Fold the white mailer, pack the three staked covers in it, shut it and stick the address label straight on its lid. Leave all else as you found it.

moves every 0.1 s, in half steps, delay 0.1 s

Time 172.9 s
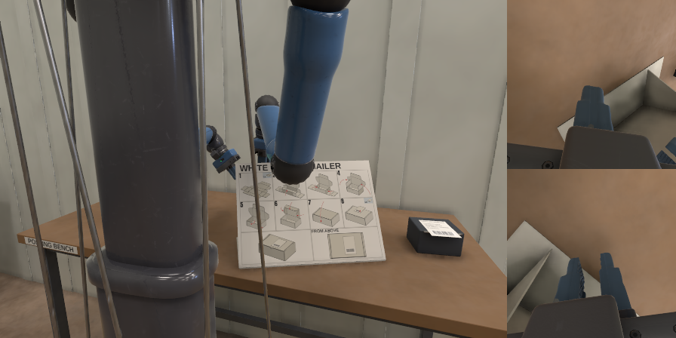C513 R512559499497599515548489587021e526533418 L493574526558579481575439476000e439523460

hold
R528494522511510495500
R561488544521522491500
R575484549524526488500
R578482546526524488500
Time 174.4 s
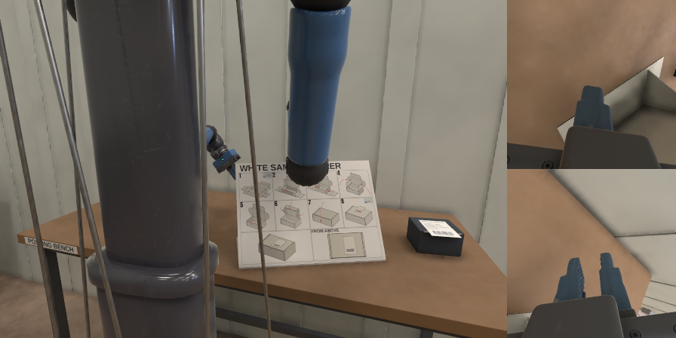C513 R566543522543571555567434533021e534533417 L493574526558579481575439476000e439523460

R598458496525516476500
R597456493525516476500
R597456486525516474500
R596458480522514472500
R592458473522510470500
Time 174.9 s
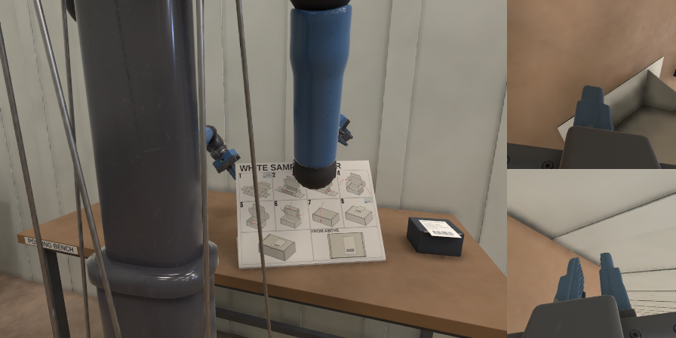C513 R596530520567542561551414503021e539535412 L493574526558579481575439476000e439523460

R591458467522508470500
R588462462520506469500
R584470454517504467500
R578480446515500466500
R570492439512496464500
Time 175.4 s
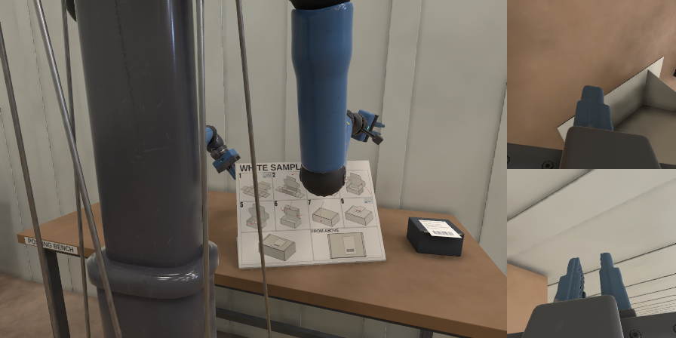C513 R620520510578510562524404484021e542537403 L493574526558579481575439476000e439523460

R560510431509490465500
R547526428503486469500
R527526445500488480500
R509518467500492490500
R503512479498494492500
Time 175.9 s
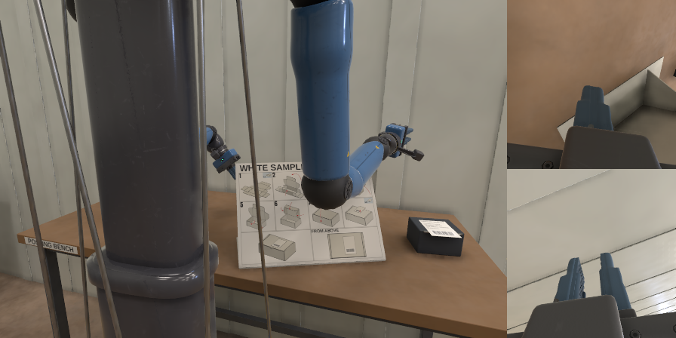C513 R633525494571488569501402481021e539539392 L493574526558579481575439476000e439523460

R504512481498494492500
R505508478500496492500
R507510478499494494500
R506514480497494495500
R505516476497492495500
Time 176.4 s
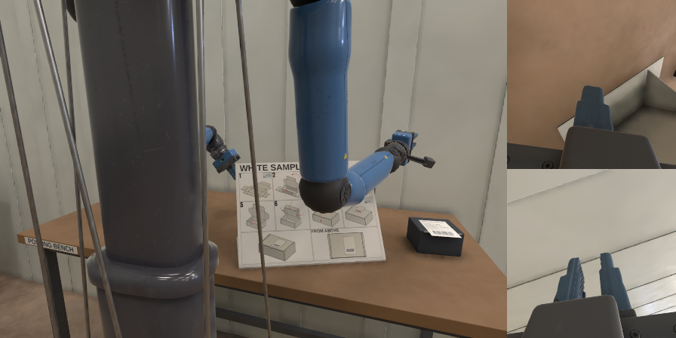C513 R634528489567483572496402482021e538539390 L493574526558579481575439476000e439523460

R504530456492486490500
R502552434486478485500
R499566424481474488500
R495572425476472493500
R494578428473474500500
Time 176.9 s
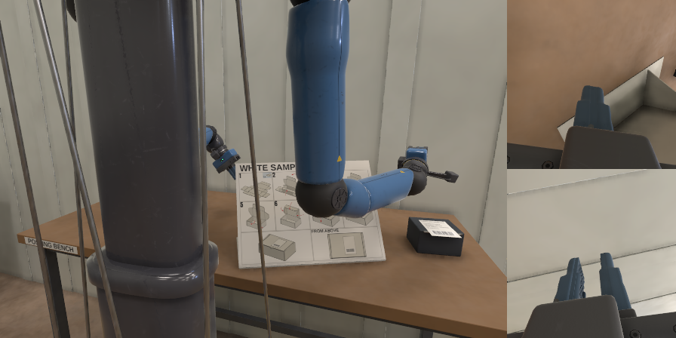C513 R634539475553486584488401491021e535540385 L493574526558579481575439476000e439523460

R493582426474476504500
R491580424473478508500
R493578424470482511500
R492574420471484515500
R491572416471486519500
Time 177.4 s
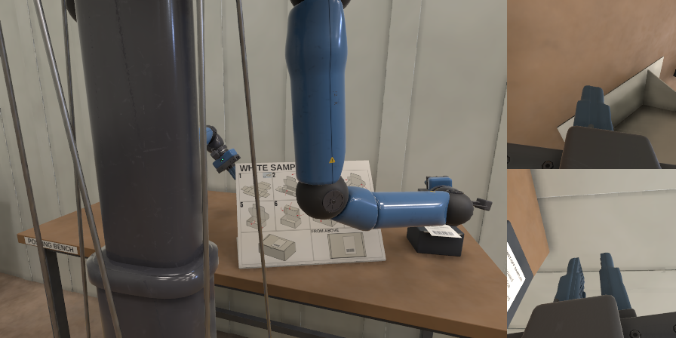C513 R632561454533511594493401514021e536540384 L493574526558579481575439476000e439523460

R489568414472488523500
R487562415474490522500
R490538445483494514500
R498512482
R502500502498500500500
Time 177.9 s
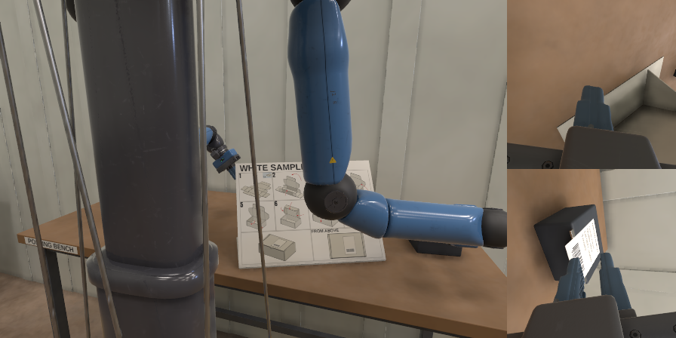C513 R629578433520537591508407536021e539540382 L493574526558579481575439476000e439523460

hold
R502500502
R515518503512500497500
R532540505523498495500
R539550510525498494500
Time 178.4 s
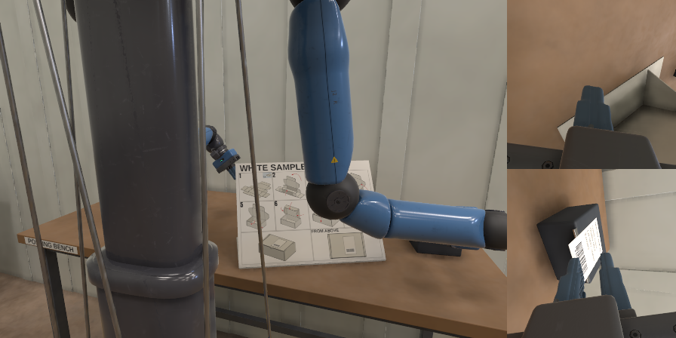C513 R630580433520534592507406533021e542539382 L493574526558579481575439476000e439523460

R538546516521498495500
R526530525514500497500
R514514534
R505506540
R504502538500500500500
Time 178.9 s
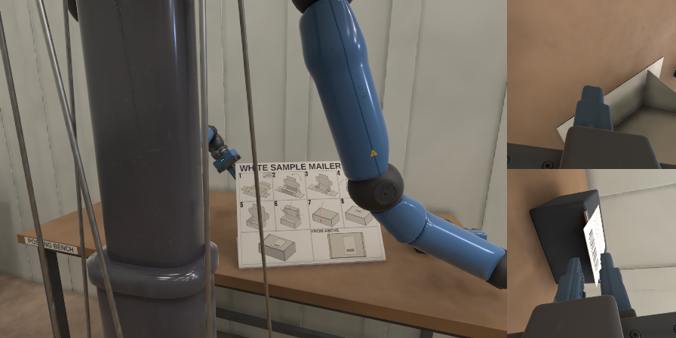C513 R639590439519518597503402517021e560535383 L493574526558579481575439476000e439523460

R503500524
hold
R502502500
R502502500500500500479
hold
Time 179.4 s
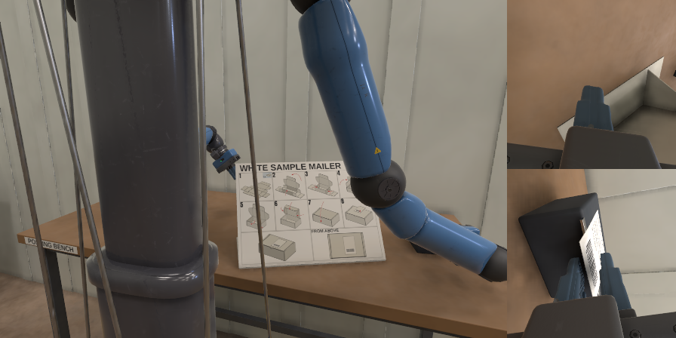C513 R639590445519517597503402517021e562535384 L493574526558579481575439476000e439523460

R498498500
hold
hold
hold
hold
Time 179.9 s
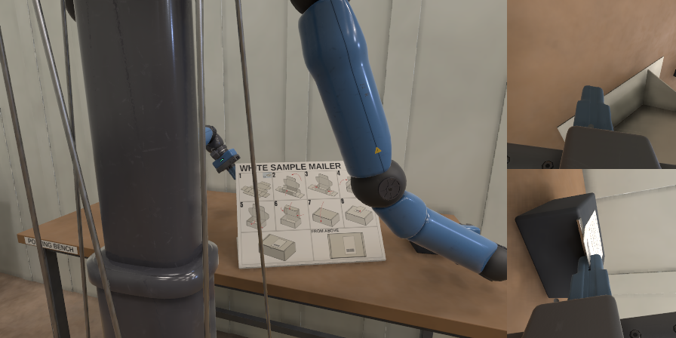C513 R639589445520517597503401516000e562534384 L493574526558579481575439476000e439523460

hold
hold
R499494496
R499478494
R498456492
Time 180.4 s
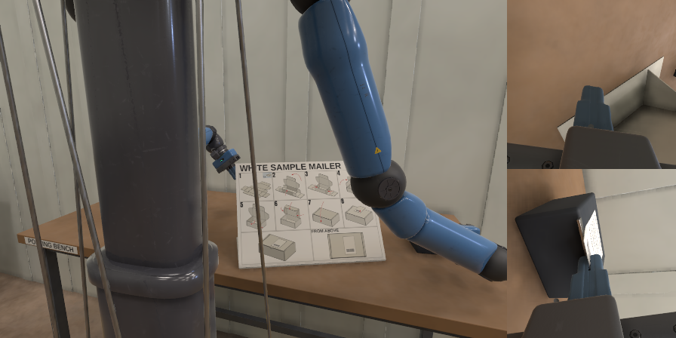C513 R639588445519517597504401517000e560535384 L493575526558579481575439476000e439524460

R495440487
R495426487
R497422488
R499448494
R500480498
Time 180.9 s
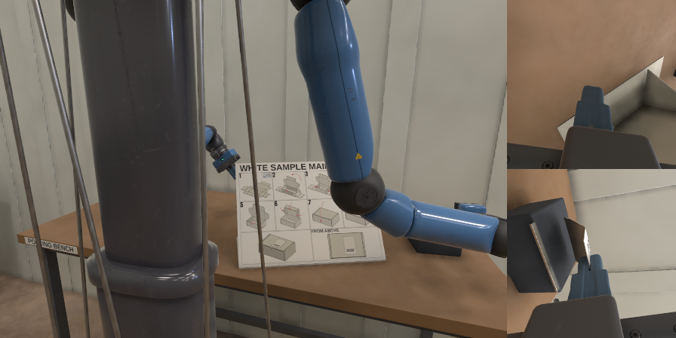C513 R639571442520518596503402517000e550538383 L493574526558579481575439476000e439523460

hold
hold
R480492484503506497500
R456486467507514496500
R446484459507516496500
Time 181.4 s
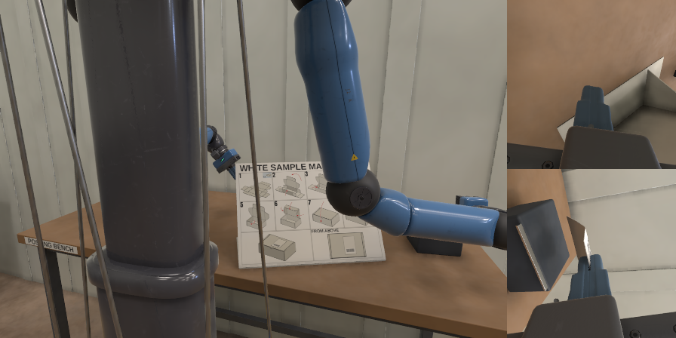C513 R637569441521517596503401516000e547539383 L493574526558579481575439476000e439523460

R450482462507514496500
R470488478505508497500
R490496494
hold
hold
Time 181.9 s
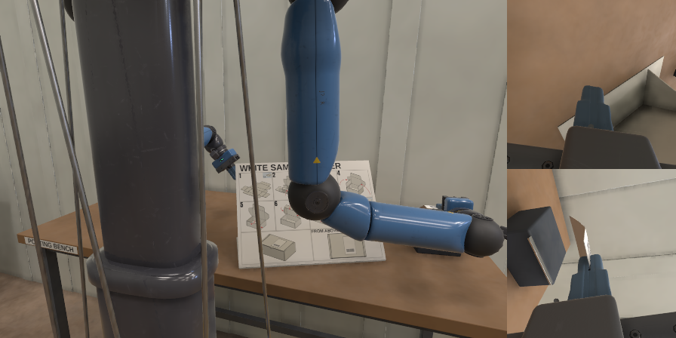C513 R627566433531511594502401511000e532540383 L492574526558579481575439476000e439523460

hold
hold
hold
R498500498
hold
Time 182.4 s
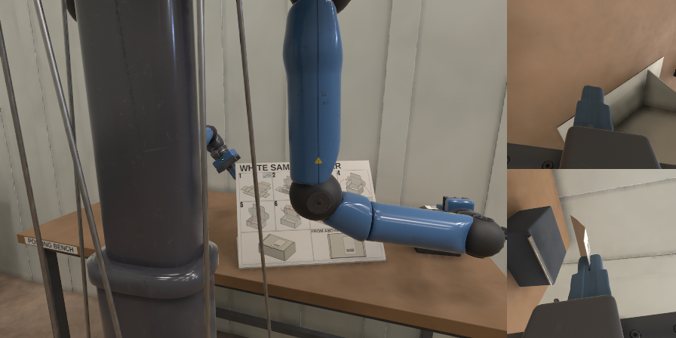C513 R627566433531511594502401511000e532540383 L493574526558579481575439476000e439523460

hold
hold
B500501499
B499505499
B497511498
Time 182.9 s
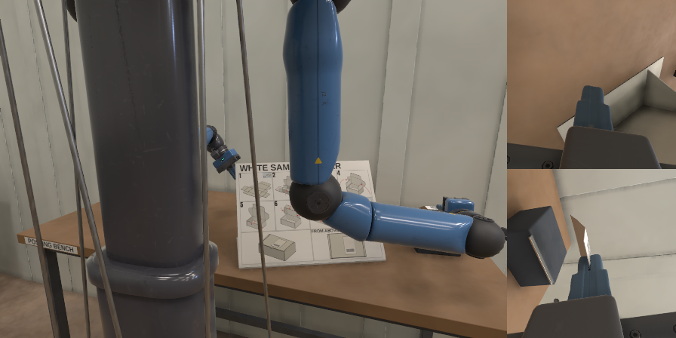C513 R627566433531511594502401511000e532540383 L493574526558579481575439476000e439523460

B495517496
R494494499 B494522495
B493527494
B492532492
B491537491
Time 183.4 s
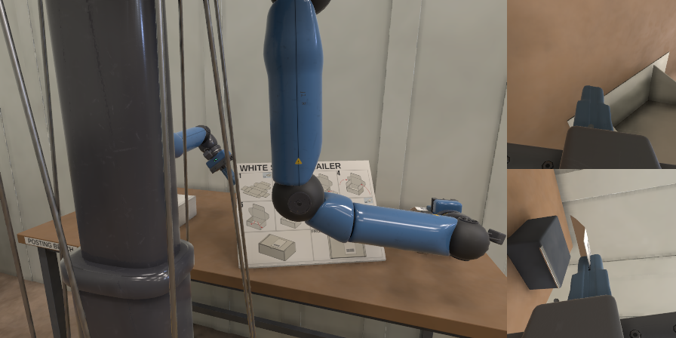C513 R618566430532511594502401511000e522540382 L485574526558579480575439475000e430523460

B490541491
B489544490
B488547489
B488550488
B487553487
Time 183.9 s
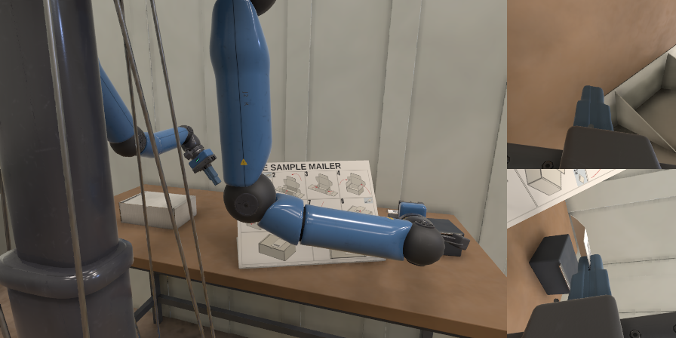C513 R594566425536511592502401511000e492540380 L465574526557579478574439472000e405523463

B487554487
B487555487
B487555487
B486555487
B486554488
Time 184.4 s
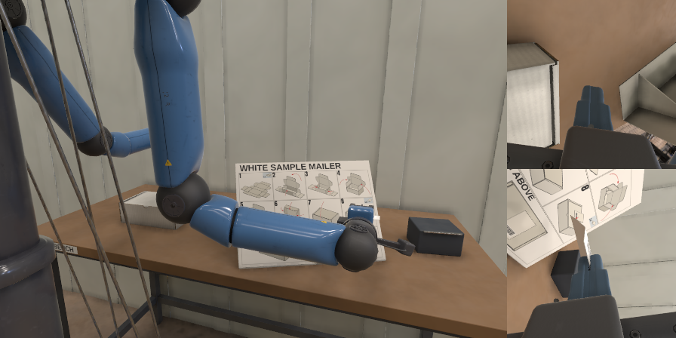C513 R568566420541511591503401511000e467540380 L443574527556579475572439468000e383523466

B487553488
B487550488
B488548488
B489545489
B490541490
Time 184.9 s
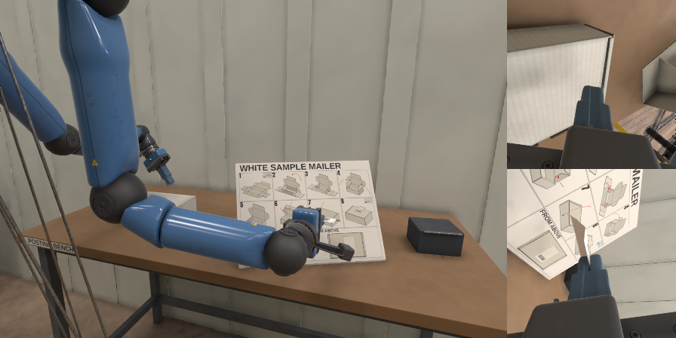C513 R540566416545511589503401511000e438540380 L421574528555579473571439465000e358523471

B491537492
B492533493
B493528493
B494523494
B495518496
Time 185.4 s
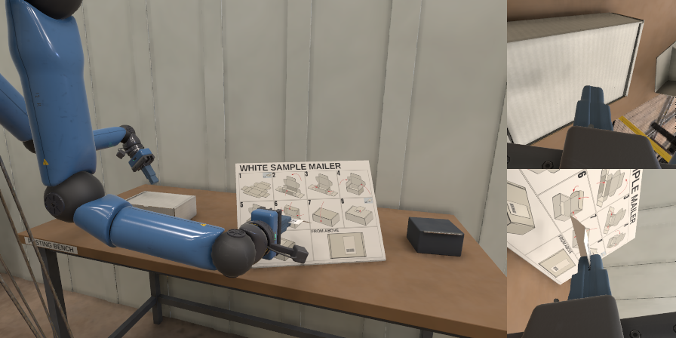C513 R521566414548511587504401511000e418540382 L405574530554579471570439463000e341523475

B497512498
B498506499
hold
hold
hold
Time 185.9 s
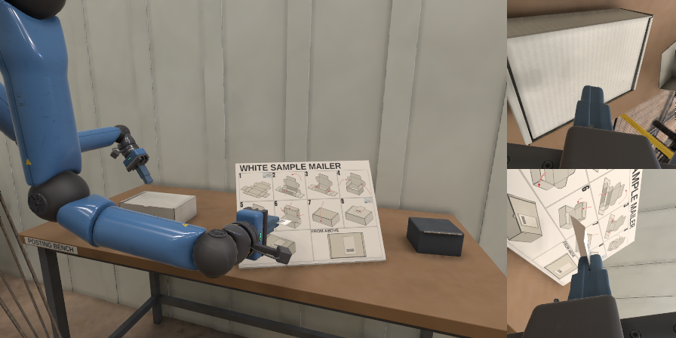C513 R515566414548511587504401511000e412540382 L401574531554579470569439462000e336523476

hold
hold
hold
R489472520511494491500 L506498504511500510518
R483446540521488484500 L516496506523500523500
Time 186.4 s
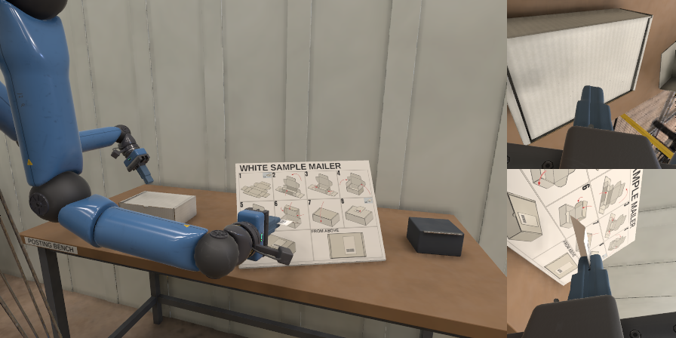C513 R515566414548511587504401511000e412540382 L401574531554579470569439462000e336523476

R478436549527486482500 L519494509525500528500
R474434551526486480500 L519494509525500528500
R469432553526486480500 L517492510527502527500
R465430559526484480500 L515494509527502527500
R456432565526484480500 L514492511525500528500
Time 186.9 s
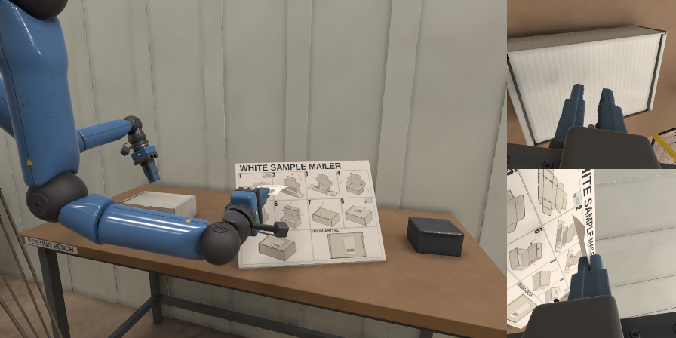C513 R508548428535481592485402485000e410540383 L406573533530595493581471450018e344523471

R452436569524486481500 L516492511525500528500
R447446573522488481500 L517490510526500526500
R443456575521488482500 L515490509526502524500
R440468577518488486500 L509492505515500515500
R433480577514490487500 L503498501505500507500
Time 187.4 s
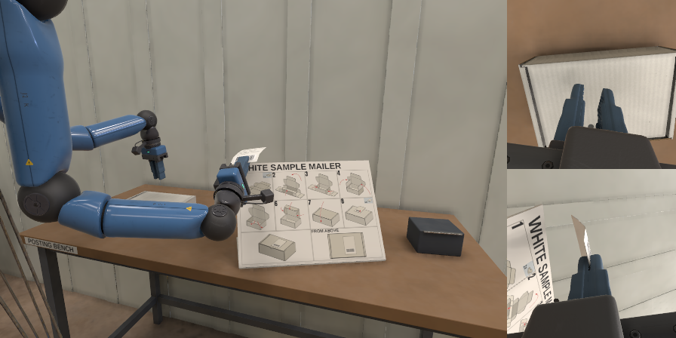C513 R496534447520459589473411464000e407540382 L410571536508599514584501446018e351521469

R428494575510492489500
R425508572508492492500
R426522570504494494500
R426532565502496495500 L500498500
R426542561501496497500
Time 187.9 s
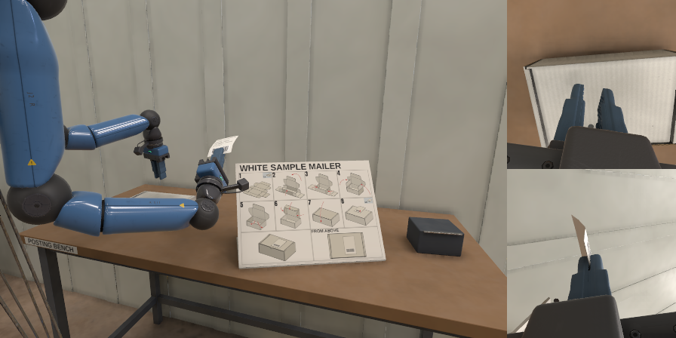C513 R476533467509449585469417454000e405540379 L410571536505599516584505446018e352521469

R426550556497496499500
R426554554494498501500
R425556553491500504500
R426558550487500506500
R427560547485502506500
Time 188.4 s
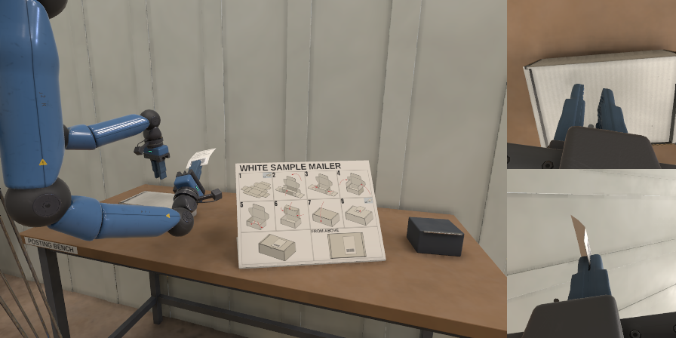C513 R454547484508452587470415456000e407540376 L410571536505599516584505446018e352521469

R426560545484504509500
R425560544483504512500
R427556543480504513500
R429552542478506514500
R432544539478506514500
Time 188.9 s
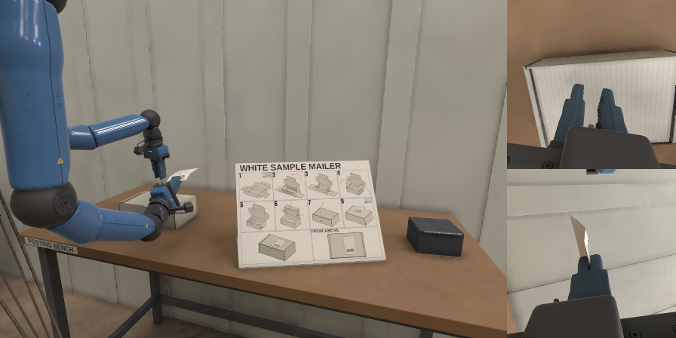C513 R436562495515466593477408469000e410540375 L410571536505599516584505446018e352521469

R436538534479506516500
R441530530479506516500
R445524529479506516500
R448518527480506515500
R450516526480506513500
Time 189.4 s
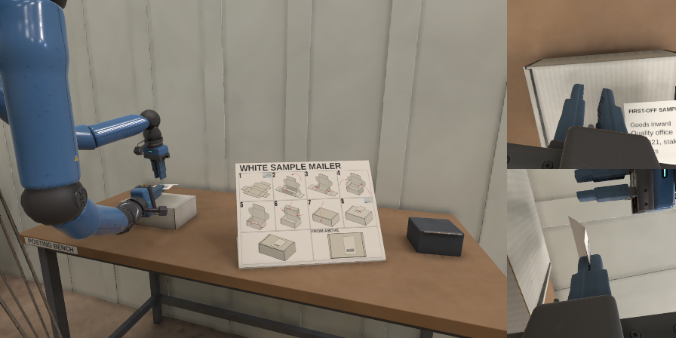C513 R417572505525489596491401491000e412540380 L410571536505599516584505446018e352521469

R450512524480508513500
R453508523480506515500
R471506513487504510500
R489502505
R500500500498500501500
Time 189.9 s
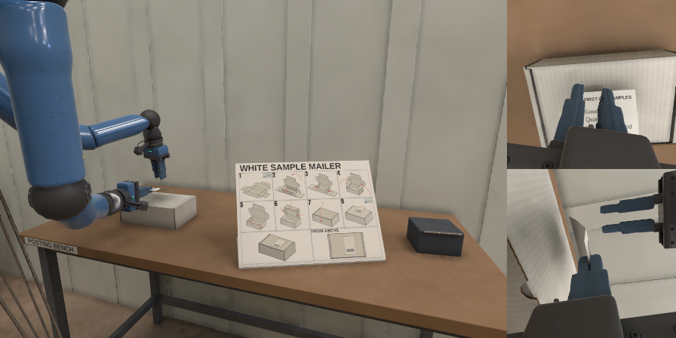C513 R407575511531506595502400506000e411540384 L410571536505599516584505446018e352521469

hold
hold
hold
hold
R500500500
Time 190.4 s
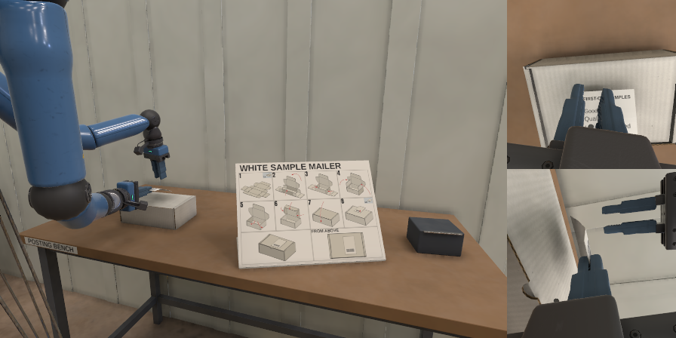C513 R407575511531507595502400507000e411540384 L410571536505599516584505446018e352521469

R503500501 L497500499
hold
R500500500
hold
hold
R510514509498500501500 L528524494
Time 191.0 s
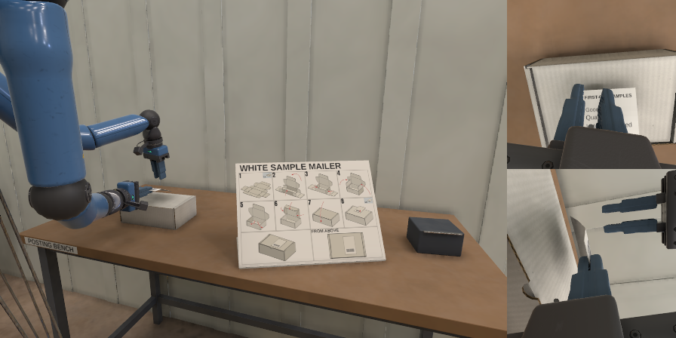C513 R407575511531507595502400507000e411540385 L410571536505599516584505446018e352521469

R521528517496498502500 L554544489
R519528514 L540532491500498500500
R508524503498500501500 L516516497
R500518500 L502536499
R497516499498500501500 L497560499
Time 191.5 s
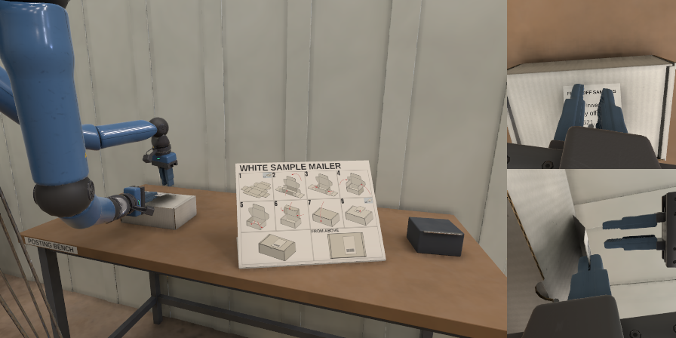C513 R410581513530509595503400509000e410540388 L418579535505599516585505447018e357518470

R497510499 L497554499
L500530500
L502514499
R499500498500500500514
R499498498
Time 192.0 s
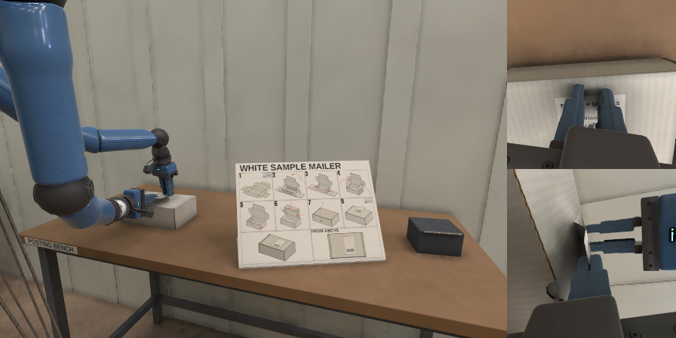C513 R410583513530510595503401510000e410540389 L417588535505599516585504447018e358517470

hold
hold
hold
hold
hold
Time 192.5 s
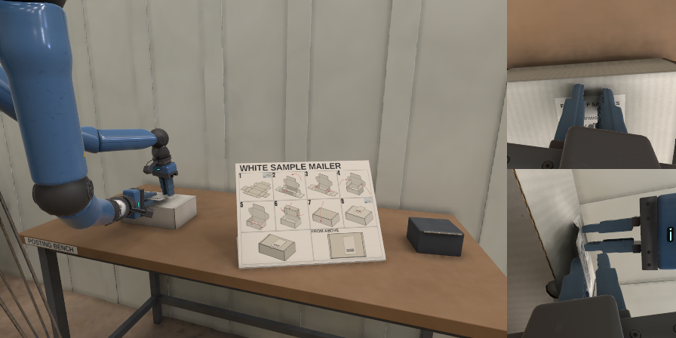C513 R410583513530510595503401510015e410540389 L418588535505599516585504447018e358517471

hold
hold
R503502503
hold
hold
